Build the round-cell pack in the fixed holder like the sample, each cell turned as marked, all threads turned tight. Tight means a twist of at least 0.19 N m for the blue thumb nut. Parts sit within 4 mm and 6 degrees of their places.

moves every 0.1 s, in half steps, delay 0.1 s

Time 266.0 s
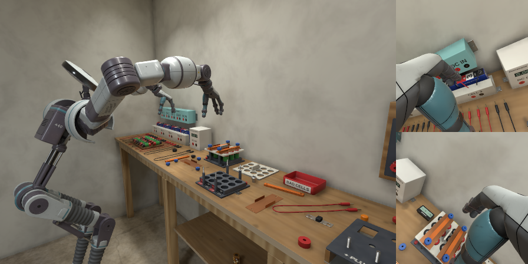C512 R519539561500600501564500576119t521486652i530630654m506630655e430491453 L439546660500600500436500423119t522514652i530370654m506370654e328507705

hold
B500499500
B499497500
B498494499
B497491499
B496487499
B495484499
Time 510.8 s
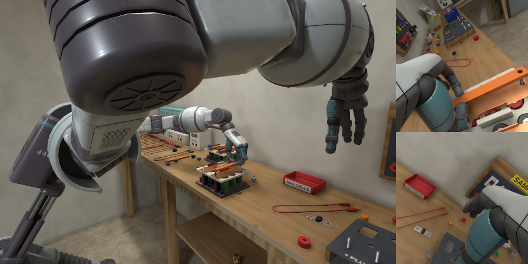C512 R594539386500600501578500562119t521486652i530630654m506630655e485490299 L543592487500600491437506577004t526461633i528428635m508444579e435555572

L500506500
L499510498
L500512500
L500510500
hold
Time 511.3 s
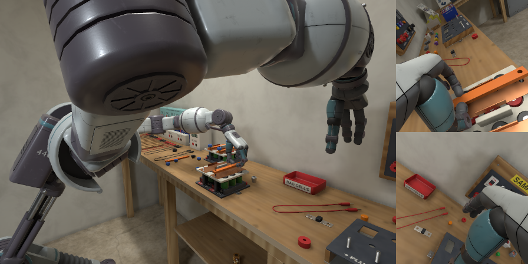C512 R594539386500600501578500562119t521486652i530630654m506630655e485490299 L543594487499600492437506578004t526461633i528428635m508444579e435557572

L500502500
hold
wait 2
L500502500
L500506500
L500512500
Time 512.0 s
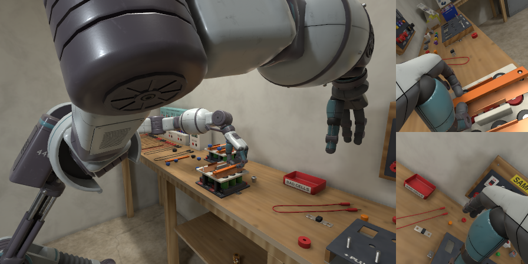C512 R594539386500600501578500562119t521486652i530630654m506630655e485490299 L543595487499600492437506578004t526461633i528428635m508444579e435557572

L500514500
L500512500
L500508500
hold
hold
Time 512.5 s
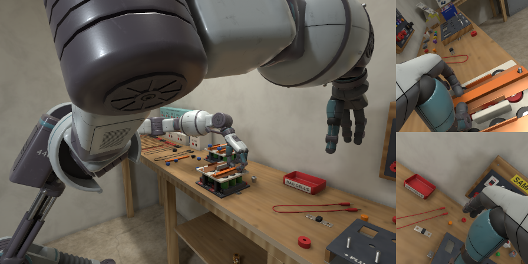C512 R594539386500600501578500562119t521486652i530630654m506630655e485490299 L543598487499600492437506578004t526461633i528428635m508444579e435559571

hold
Lt501493497i500507496
Lt500500499i500501500
Lt500501500i500499500
hold
Lt500501500i500499500
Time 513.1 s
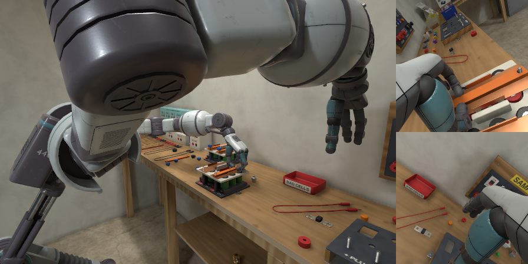C512 R594539386500600501578500562119t521486652i530630654m506630655e485490299 L543598487499600492437506578007t525463633i528426636m508444579e435559571

Li500499500
Lt500505500i500495500m500500501
Lt500509502i499489499m500501506
Lt499506500i498491499m500502509
Lt499503500i498495499m500502509
L500498500i499500500m500500507
L500490500t499500500m500499505e503486500
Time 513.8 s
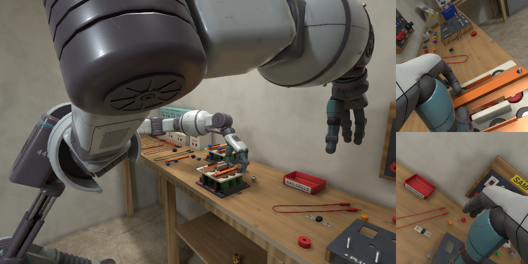C512 R594539386500600501578500562119t521486652i530630654m506630655e485490299 L543598487499600492437506578018t525470633i526416635m508446588e435559571

L496472505500494500500t500499500
L491450514500482500500t500498500m500500502
L478440531500464500500t500498500
L461440556501444502500t500498500
L447452576501430502500e409436555
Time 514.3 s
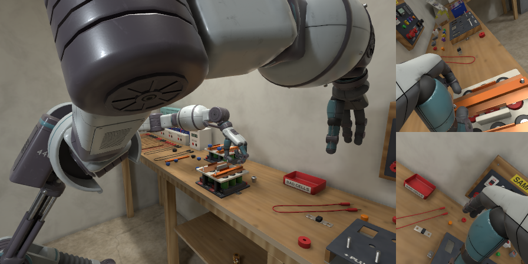C512 R594539386500600501578500562119t521486652i530630654m506630655e485490299 L540587492500600492423505564016t524468633i526417635m508446593e427549578

L437468590503424500500
L433486598503422500500
L432500600501420502500
L434506600501420502500e421486528
L434514600502420503500e434486521
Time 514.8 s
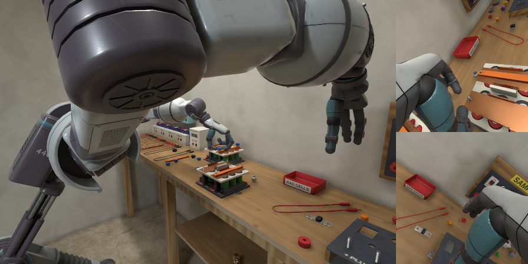C512 R594539386500600501578499562119t521486652i530630654m506630655e485490298 L523581517505600494400504497015t524467633i526417635m508446593e401540590

L432518600502422503500e443494514
L433518598502422503500e451496511
L433524598504420505500e466498508
L433530598504420505500e472502506
L436532599504420505500e476506505
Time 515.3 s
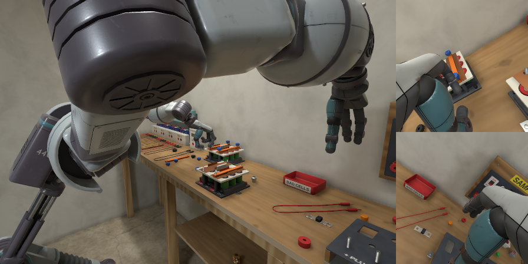C512 R594539386500600501578499562119t521486652i530630654m506630655e485490299 L504586544506600499428503431015t524467633i526417635m508446593e387540593

L438534598502420506500e487510502
L435538597502420506500e491516502
L437540596502420506500e491504502
L437544593502420506500e493470500
L440546594502420506500e500440497
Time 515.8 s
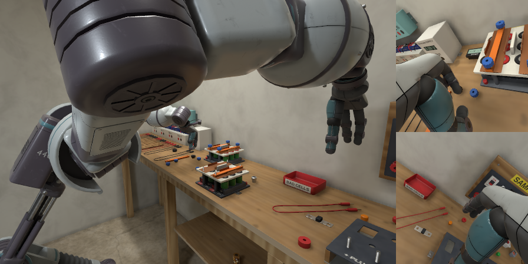C512 R594539386500600501578499562119t521486652i530630654m506630655e485490299 L487595570504600502493502400015t524467633i526417635m508446593e381539594

L442552587503422508500e509438496
L449558579502426506500e520448493
Re500498500 L459556562502438506500e522462493
Re501500502 L472544543501454504500e524472492
L487528522500474503500e521486495
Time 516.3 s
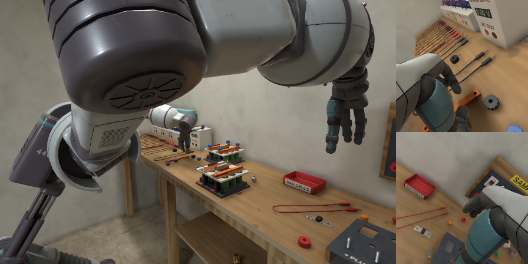C512 R594539386500600501578500562119t521486652i530630654m506630655e485490299 L473609590499600504555504416015t524467633i526417635m508446593e384527593

L496508508501490502500e510492497
L498502501e506494498
Le504500499
hold
hold
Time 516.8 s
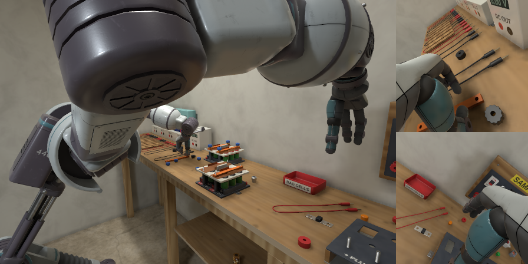C512 R594539386500600501578499562119t521486652i530630654m506630655e485490299 L472612592498600504561504421015t524467633i526417635m508446593e385526592

L499508498
L499514498498498501500
L499522498
L500526497
L500524497
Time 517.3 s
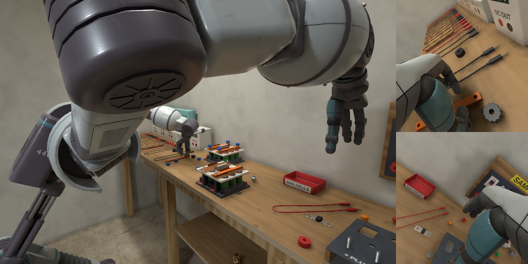C512 R594539386500600501578500562119t521486652i530630654m506630655e485490299 L472615592497600503562504421015t524467633i526417635m508446593e386529592

L500516500t500499500i500501500
L500508500t500496500i500505500
hold
Li500505500
Lt500498500i501505500
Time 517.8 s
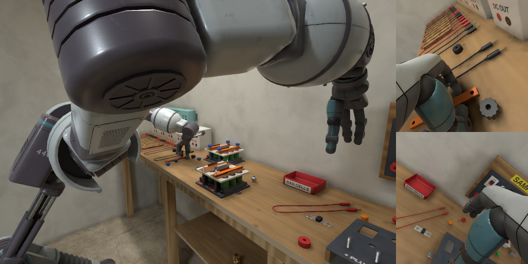C512 R594539386500600501578499562119t521486652i530630654m506630655e485490299 L472618592498600503562504421010t524464633i526421635m508446593e387530593

Lt500498501
Lt500498501i501504501
Lt500497501i500504501
Lt500500501i499500500
Lt500496498i500504498m500500499
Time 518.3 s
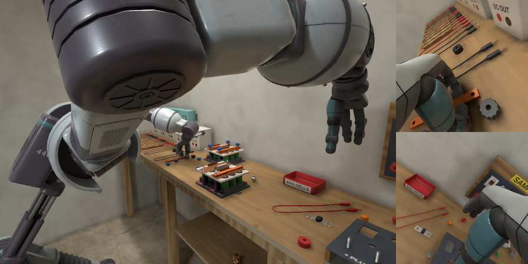C512 R594539386500600501578499562119t521486652i530630654m506630655e485490299 L472618592498600503562504421005t524462634i527426636m508446593e386530593

Lt501491495i502508495m500500496
Lt502487494i503513493
L500496500m500500496
L502484499498504501500t501487495i502513494m500500496e497486500
L502468493500512500500i501513494m500500496e493474498
L505456484500522500500m500500496
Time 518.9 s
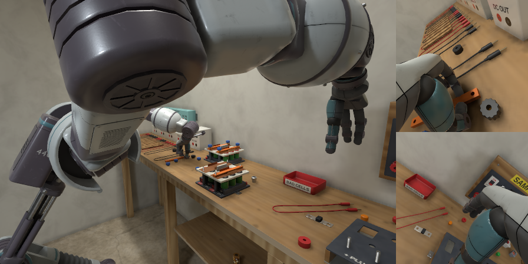C512 R594539386500600501578500562119t521486652i530630654m506630655e485490299 L472617592497600503561504421003t525460632i528427635m508446587e386529592

L510452470500534500500
L513458461500544500500m500500496
L517464453501550502500e486474498
L521472447501552502500m500500496e490474497
L523476443502554499500e486478498
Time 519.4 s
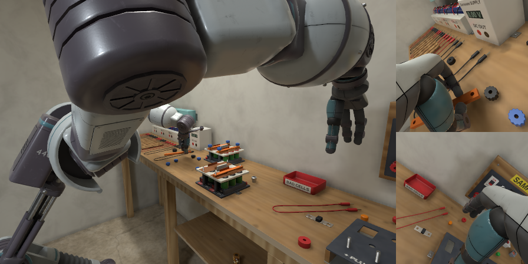C512 R594539386500600501578500562119t521486652i530630654m506630655e485490299 L476605582498600505526505404003t524460632i527427635m509446581e382520592

L523480443499552498500m500499498e484484499
L522482442500552500500e487486499
L523482441500552500500e487484499
L523486441500554500500e487490499
L523486441500554500500e486494501
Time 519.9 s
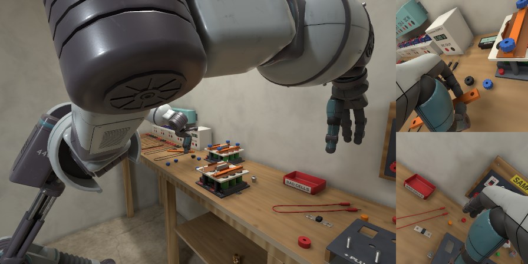C512 R594539386500600501578500562119t521486652i530630654m506630655e485490299 L482600566501600506477506403004t524460632i527427635m509445579e380516591

L523486441499552498500e487494499
L523488441499552498500e487492499
L523488441500552500500
L523488441500552500500
L522488439497552500500
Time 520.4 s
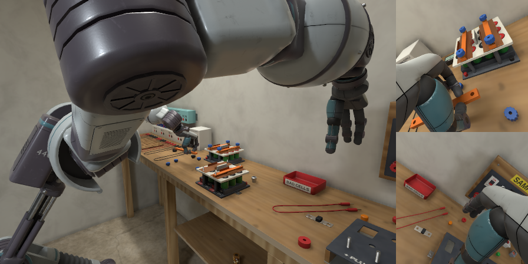C512 R594539386500600501578500562119t521486652i530630654m506630655e485490299 L488596551503600507438507422004t524460632i527427635m509445579e378514591

L523488441497552500500e494498499
L523490441497554500500e498492497
L525492439500554500500e502492499
L525492439500552500500e507498500
L525490439497552500500e512496496
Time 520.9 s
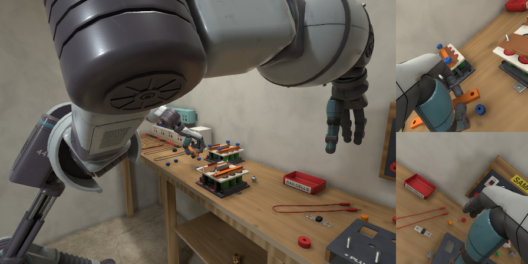C512 R594539386500600501578500562119t521486652i530630654m506630655e485490299 L495593533505600506406507466004t524460632i527427635m509445579e379513590

L525490439497552500500e512488496
L525492439498554501500e521486495
L525492439498554501500e527486493
L525492439498552501500e535484490
L526492441498552501500i503514492e541486488
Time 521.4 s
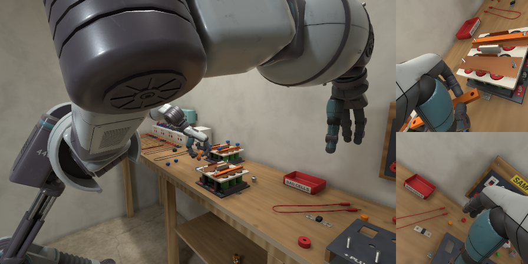C512 R594539386500600501578500562119t521486652i530630654m506630655e485490299 L501591518506600504401506510004t524460632i527427635m509445579e385509589

L528492440498552501500e547484486
L527492438497552502500
L527492438498552501500
L526494441498550501500
L523496446498546501500e556532491
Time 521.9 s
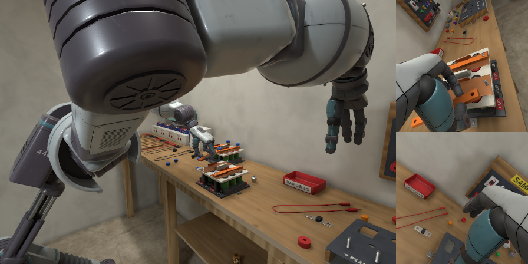C512 R594539386500600501578500562119t521486652i530630654m506630655e485490299 L508589500506600501420504560003t524460632i527427635m509445579e401508584

L518496460498536501500e544532495
L513496473497524500500e529524496
L505498486497512500500
L499502496
hold
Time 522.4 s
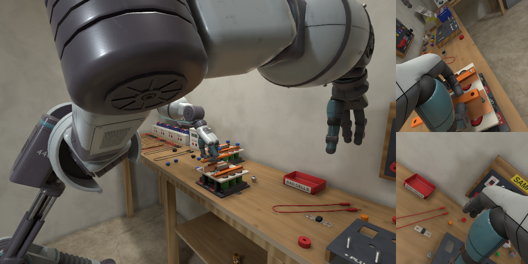C512 R594539386500600501578500562119t521486652i530630654m506630655e485490299 L511588492506600499437504577003t524460632i527427635m509445579e408513583

hold
L500504500
L500508500497498500500
L499512498496496498500
L498514497495494496500
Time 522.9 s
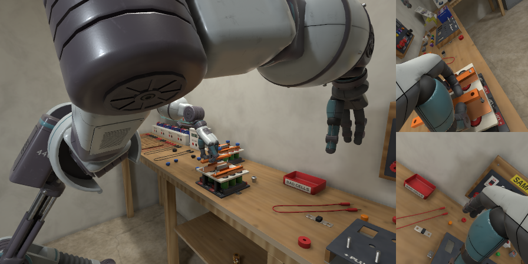C512 R594539386500600501578500562119t521486652i530630654m506630655e485490299 L511589492506600498436506577003t524460632i527427635m509445579e408514584

L498512497495494496500
L498510497
L499504498
hold
Lt503487495
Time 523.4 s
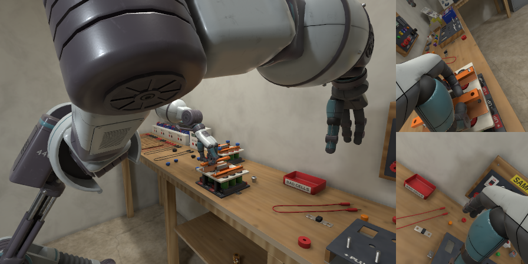C512 R594539386500600501578500562119t521486652i530630654m506630655e485490299 L511592491508600495434509574003t524460632i527427635m509445579e407515585

hold
hold
hold
L500500500497498500500
L502504499
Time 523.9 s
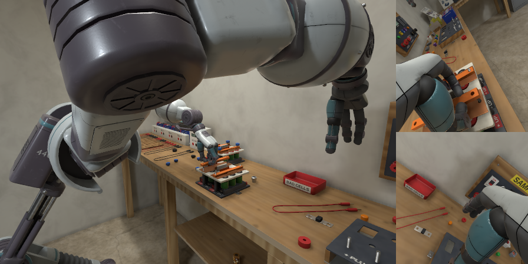C512 R594539386500600501578500562119t521486652i530630654m506630655e485490299 L511592491508600495434509574004t525460633i528427635m509445579e407515585

L500506500
L500510500
L500510500
L499508498
L499506498
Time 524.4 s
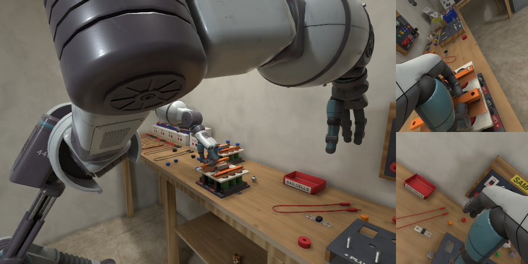C512 R594539386500600501578500562119t521486652i530630654m506630655e485490299 L511594491508599494433510574004t525460633i528427635m509445579e407517585

L500504500
hold
hold
hold
L500498500
L500494500
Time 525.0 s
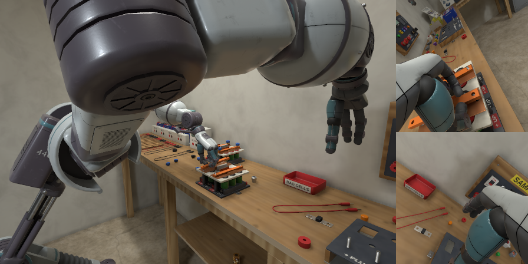C512 R594539386500600501578500562119t521486652i530630654m506630655e485490299 L511594491508599494433510574004t525460633i528427635m509445579e407517585

L500490500
L500488500
L502490499e500488497
L500492500
L500496500
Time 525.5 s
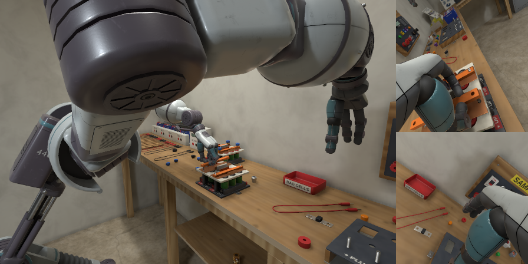C512 R594539386500600501578500562119t521486652i530630654m506630655e485490299 L511592491508599494433510574004t525460633i528428635m509445579e406515585

hold
hold
L500500500500502500500
hold
L500498500500504500500
L500498500500506500500
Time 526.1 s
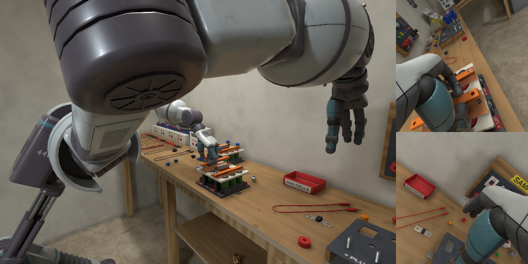C512 R594539386500600501578500562119t521486652i530630654m506630655e485490299 L511591491508599494434510575004t525460633i528428635m509445579e406516585

L500500500500506503500
hold
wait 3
L500500500
hold
L500504500502500499500
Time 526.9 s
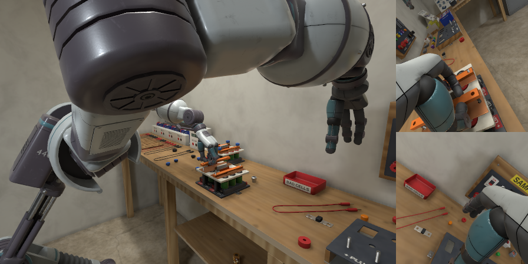C512 R594539386500600501578500562119t521486652i530630654m506630655e485490299 L511592491507600493436509576004t525460633i528428635m509445579e407518585

L500508500
L500510500
L500514500
L500518500
L500520500
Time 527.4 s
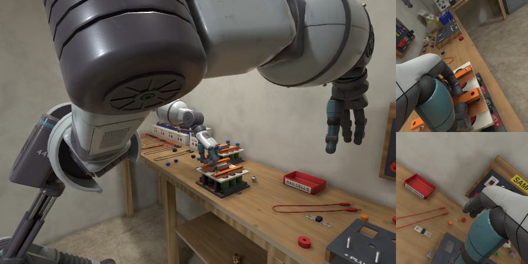C512 R594539386500600501578500562119t521486652i530630654m506630655e485490299 L511594491507600494436509577004t525460633i528428635m509445579e407519585

L500518500
L500512500
hold
hold
L500502500t501490496i501511494
Lt500497499i500504498
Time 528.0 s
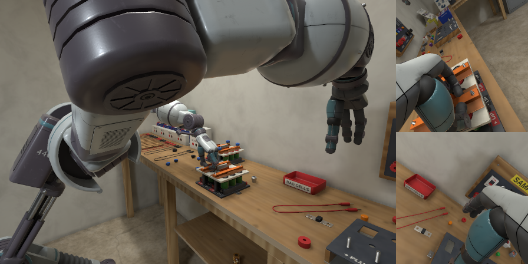C512 R594539386500600501578500562119t521486652i530630654m506630655e485490299 L511597491507600494436509577004t525460633i527427635m509445579e408521585

Lt500501500i501500500
Li500499500
Lt500501500
Lt500502500i500499499
Lt500504500i500497499
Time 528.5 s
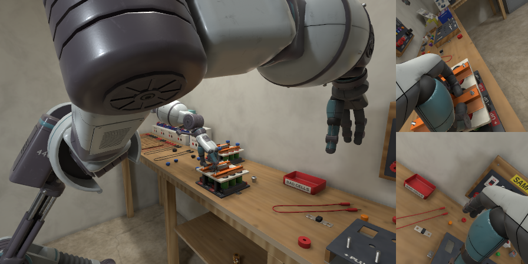C512 R594539386500600501578500562119t521486652i530630654m506630655e485490299 L511597491507600494436509577005t525461632i527426636m509445579e408521585

Lt500508501i499491499m500501504
Lt500510502i499491500m500501508
Li499494501m500502509
Lt500506501m500500508
L500496500t500504501m500499506e499492498
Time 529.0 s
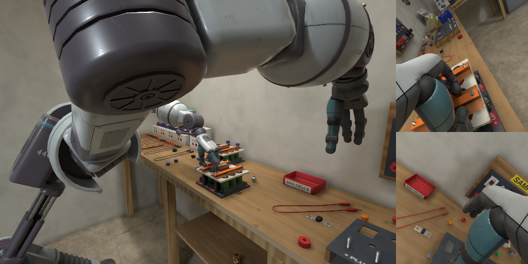C512 R594539386500600501578500562119t521486652i530630654m506630655e485490299 L511597491507600494436509577018t524470633i526416635m509447587e408520585

L500488500i500501500m500499504e497492500
L500472500t500499501e494486499
L500456500t500496500m500500501e492478499
L497450500t500494500m500500501e492482499
L500444500e493480498
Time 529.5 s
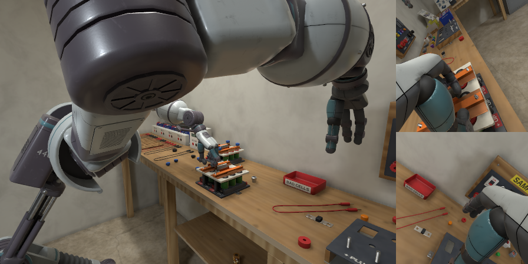C512 R594539386500600501578500562119t521486652i530630654m506630655e485490299 L511590491507600494436509576018t524470634i526417636m508446592e407516585

L500454500e495480496
L500470500e499488496
L500486500e499496498
Le502500499
hold
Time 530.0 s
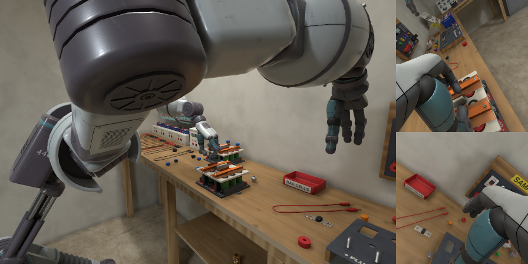C512 R594539386500600501578500562119t521486652i530630654m506630655e485490299 L511582491507600494436509577015t525467634i526417636m508446593e406513584

hold
hold
Lt500503504i499495506m500500505
Lt500515515i500480517m499497525
Lt500530519i501464518m498472550
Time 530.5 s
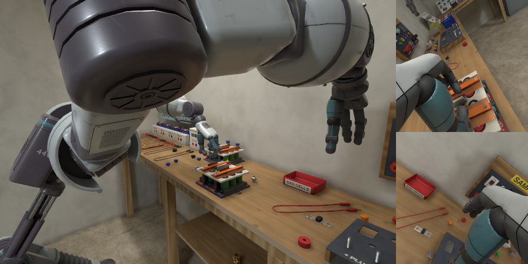C512 R594539386500600501578500562119t521486652i530630654m506630655e485490299 L511582491507600494436509577016t525467635i526416637m508446594e406513584

Lt498539514i504462510m500434554
Lt499530504i506479502m502436534
Lt498516499i507493500m502458512
Lt498508498i505496499m501479500
Lt498504499
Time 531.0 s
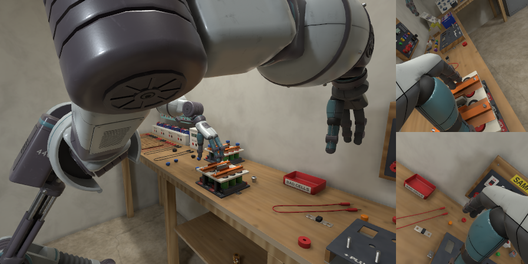C512 R594539386500600501578500562119t521486652i530630654m506630655e485490299 L511582491507600494436509577112t523510653i531374655m509381655e406513584

hold
hold
L497502512500494500500t500498501i500504501m500501500
L493504525501488502500t500495501i500508501m500505500
L486506542500478503500t500492502i500511501m500509500e460478507
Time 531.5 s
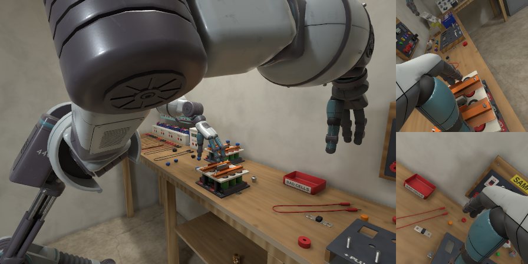C512 R594539386500600501578500562119t521486652i530630654m506630655e485490299 L511582492507600494435509576119t521514652i534371654m509370655e405513585

L480510557500468503500t500490501i500510500m500511500
L476514569501462502500t500489501i500510500m500511500
L476516572502462503500i500510500m500511500
L476520572502460503500t500495499i500511500m500511500e445480506
L478522571502460503500t500498498i500511500m500511500e445480506
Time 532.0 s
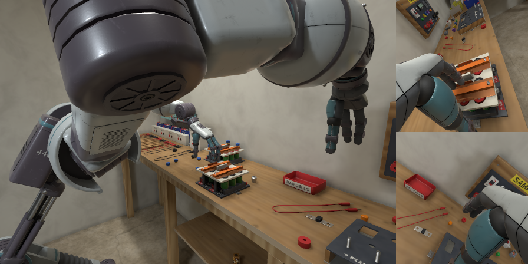C512 R594539386500600501578499562119t521486652i530630654m506630655e485490299 L506585507506600496416507554091t521499655i533388655m509386655e391508587

L478524568502460503500t500495499i500511500m500511500e450490507
L478528568501460504500t500492500i500511500m500511500e460506507
L480532567502460503500t500490500i500511500m500511500e464512509
L479540563502462503500t500489500i500506500m500511500e472520508
L483546552502464503500t500490500i500505500m500505500e482522509
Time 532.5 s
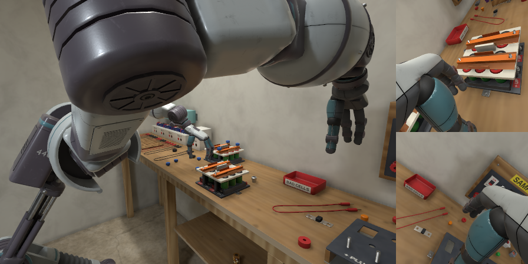C512 R594539386500600501578499562119t521486652i530630654m506630655e485490299 L500592526503600498402504519065t521490654i533406655m509403655e378507589

L488550541502466503500t500490500i500504500m501505500
L493542525502472503500t500489500
L497530512501482502500t500498499i500503499
L498516504t501486498i500508499m499509498
Lt500499500i501500500m500501500
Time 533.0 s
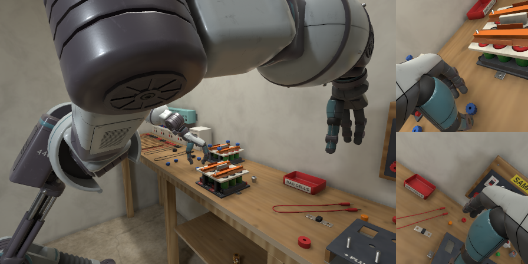C512 R594539386500600501578500562119t521486652i530630654m506630655e485490299 L497604536501600499400501491043t521476653i533413654m509412655e376514591

Li500499500
Lt499502501i500496501m500496501
Lt500499500i500498500
L502504499501498502500
L503510498
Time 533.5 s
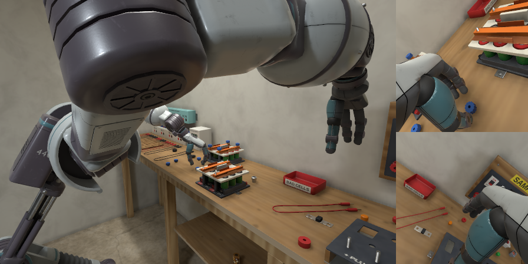C512 R594539386500600501578500562119t521486652i530630654m506630655e485490299 L496604536501600500400501491039t521472653i534412655m509412655e377514591

L502520496
L500526497
L500528497498500501500e514510499
L502526499
L500518500
